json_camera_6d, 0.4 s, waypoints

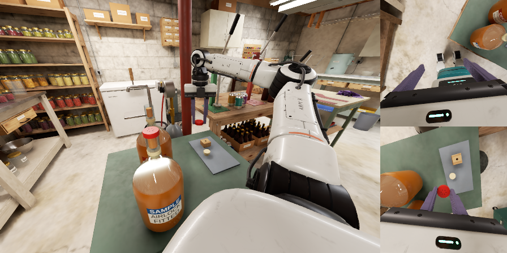R 43 -27 598, 1 88 47, 100 -2 2, 40. L -225 74 19, 0 88 47, 51 -40 76, 128. Base. Head -59 28. Camera 496, 0 -88 -47
{"right": {"position": [0.043, -0.027, 0.598], "rotation": [-0.026, -0.470, 0.882, 1.000, -0.022, 0.017], "gripper": 0.040}, "left": {"position": [-0.225, 0.074, 0.019], "rotation": [-0.861, -0.240, 0.448, 0.508, -0.404, 0.761], "gripper": 0.128}, "base": [0.000, 0.000, 0.000], "head": [-1.037, 0.488]}

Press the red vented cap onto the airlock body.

{"right": {"position": [-0.055, -0.110, 0.522], "rotation": [-0.018, -0.470, 0.882, 1.000, -0.010, 0.015], "gripper": 0.030}, "left": {"position": [-0.225, 0.074, 0.019], "rotation": [-0.861, -0.239, 0.449, 0.508, -0.405, 0.760], "gripper": 0.128}, "base": [0.000, 0.000, 0.000], "head": [-1.036, 0.488]}
